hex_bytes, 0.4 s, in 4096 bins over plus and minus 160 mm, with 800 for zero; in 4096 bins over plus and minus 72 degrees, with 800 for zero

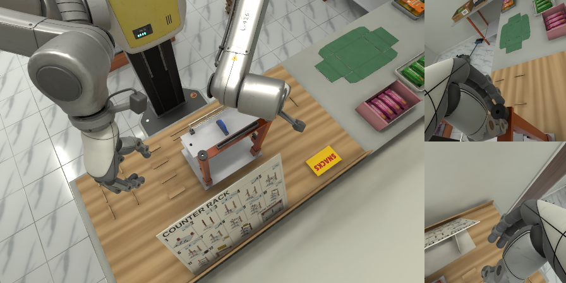R -160 457 133, 29 94 16, -39 27 -88, 37, tips 14 24 134, 26 77 136, 7 78 135, -11 43 71. L 154 566 322, 0 100 0, -50 0 -87, 20, tips 15 -31 134, 26 -67 136, 7 -67 135, -11 -46 60. Base. Camera 1701, -2 92 38, 100 2 0

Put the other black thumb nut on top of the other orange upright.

7FC7FF7FE800800800A3E8008008008008008008008008008008008008087F88017FE803C2CF458008178008037F18058057EF804800800800800800800
